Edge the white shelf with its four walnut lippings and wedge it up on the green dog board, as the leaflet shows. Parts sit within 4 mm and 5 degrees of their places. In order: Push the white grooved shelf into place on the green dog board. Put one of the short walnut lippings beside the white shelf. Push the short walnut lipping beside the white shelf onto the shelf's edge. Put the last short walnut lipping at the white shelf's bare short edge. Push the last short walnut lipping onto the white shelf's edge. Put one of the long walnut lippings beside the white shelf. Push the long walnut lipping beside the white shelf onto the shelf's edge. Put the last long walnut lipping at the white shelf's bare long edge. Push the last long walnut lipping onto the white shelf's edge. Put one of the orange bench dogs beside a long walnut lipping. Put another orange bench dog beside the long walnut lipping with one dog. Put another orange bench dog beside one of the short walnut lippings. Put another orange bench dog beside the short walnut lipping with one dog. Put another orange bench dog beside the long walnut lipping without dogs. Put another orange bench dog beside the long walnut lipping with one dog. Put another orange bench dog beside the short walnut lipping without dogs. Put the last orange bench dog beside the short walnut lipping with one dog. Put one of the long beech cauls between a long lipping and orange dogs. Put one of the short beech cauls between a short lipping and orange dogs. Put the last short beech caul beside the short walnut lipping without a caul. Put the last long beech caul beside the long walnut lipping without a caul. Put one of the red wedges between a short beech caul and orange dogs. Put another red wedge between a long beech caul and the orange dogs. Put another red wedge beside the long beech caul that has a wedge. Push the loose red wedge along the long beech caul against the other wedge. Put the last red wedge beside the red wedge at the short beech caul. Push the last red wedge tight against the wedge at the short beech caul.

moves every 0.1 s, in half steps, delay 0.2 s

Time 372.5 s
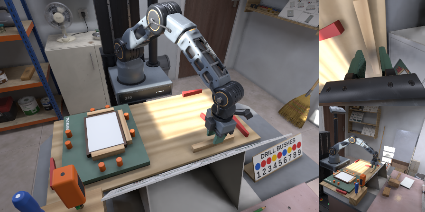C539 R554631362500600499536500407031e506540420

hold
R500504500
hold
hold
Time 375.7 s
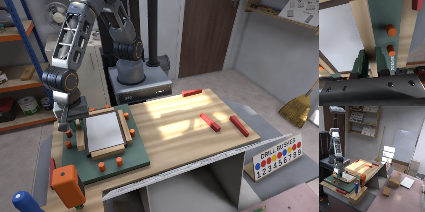C539 R430619364499600500406500465019e452519430

hold
R500518500
R498536500
R498542501
R500532500
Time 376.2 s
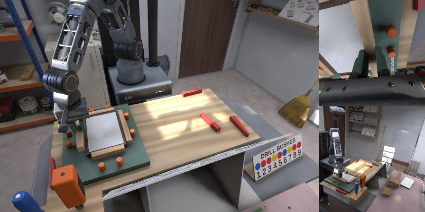C539 R430622364499600500406500465019e451520428

R503518503
R506506501
R506500501
R506502501
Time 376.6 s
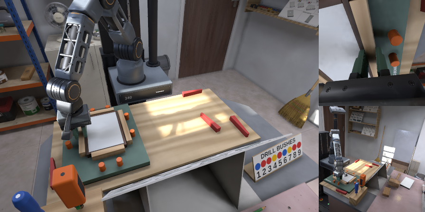C539 R430628364499600500406500465019e451522426

hold
R504502501500500500514
R502502500500500500505
hold
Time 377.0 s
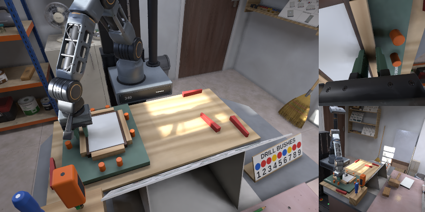C539 R431628364499600500406499465019e451521426

hold
hold
hold
R500482500
R504464501
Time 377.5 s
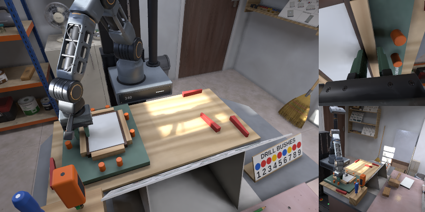C539 R431628364499600500406499465024e451522426

R523456506
R549460511
R582468519
R608476524500502500508
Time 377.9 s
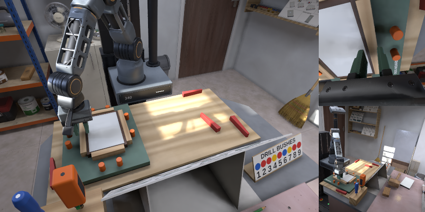C539 R433622365499600500406499465024e453519429

R625484528
R627490529
R629494529502502499500
R629496529
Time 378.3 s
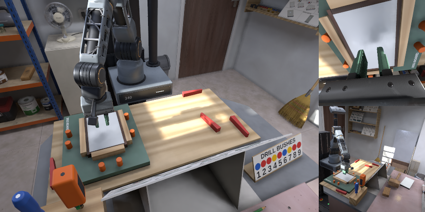C539 R457616370499600500406499466024e464513438

R629500529500502498500
R631500528
R633500528500502498500
R631500530
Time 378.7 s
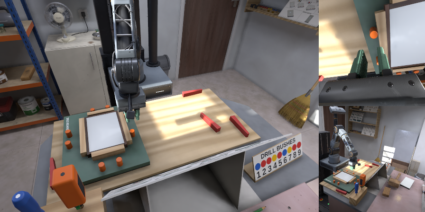C539 R480616375499600500406499467024e470512441

R631502530500502498500
R629502527
R631502528500502498500
R631500530
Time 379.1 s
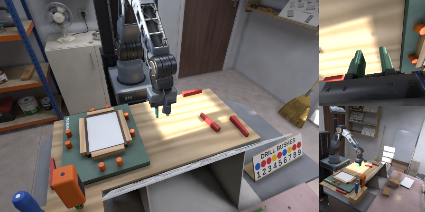C539 R511616382499600500405499469032e481514441

R631500530500502498500
R631502528
R631504528500502498500
R631506528
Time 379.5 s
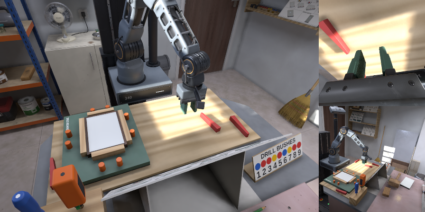C539 R538616388499600500405499470032e492518440

R631510528500502498500
R627516527
R617524526500502500500
R600532522
